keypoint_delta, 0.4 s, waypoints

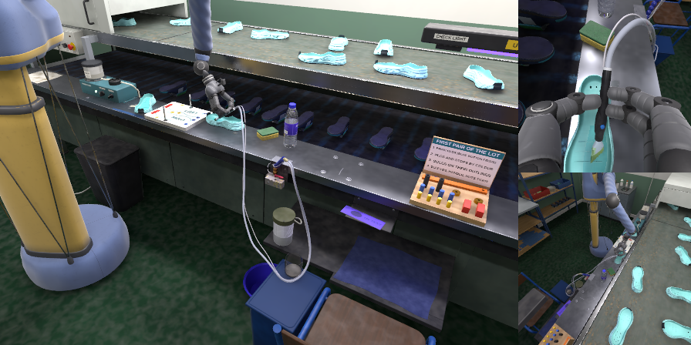R -151 728 1653, 52 78 -36, -54 -2 -84, 6, tips 0 -16 159, 15 13 160, -15 12 159. Base. Camera 1562, 0 55 83, 100 -1 0

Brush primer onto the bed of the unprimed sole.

R496500502498500495504500505t500518488i500484490m500486493 B500500500
